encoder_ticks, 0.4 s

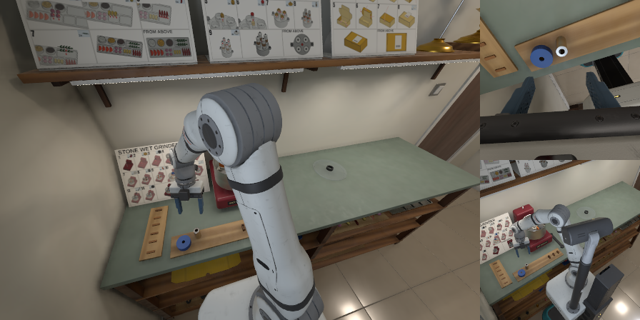R joints -25 19 115 12 59 34, 418 210 179, -26 6 -96, -27 -96 1, 71. Torso joints 548. Base. Camera 6 127 731, 75 -21 -63, -27 -96 0
1763,2268,3353,2179,2719,2435,71,548,0,0,2048

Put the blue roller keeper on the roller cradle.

1697,2368,3384,2291,2617,2455,71,548,0,0,2048
